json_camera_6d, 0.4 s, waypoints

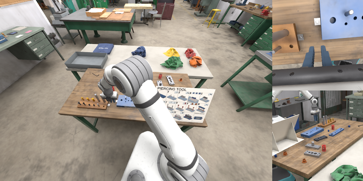R -198 90 768, 1 57 82, 100 7 -6, 16. Base. Camera 766, 0 -62 -78
{"arm": {"position": [-0.198, 0.090, 0.768], "rotation": [0.090, -0.819, 0.567, 0.996, 0.066, -0.062], "gripper": 0.016}, "base": [0.000, 0.000, 0.000]}

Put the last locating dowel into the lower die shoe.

{"arm": {"position": [-0.342, 0.100, 0.777], "rotation": [0.090, -0.856, 0.508, 0.996, 0.068, -0.062], "gripper": 0.028}, "base": [0.000, 0.000, 0.000]}
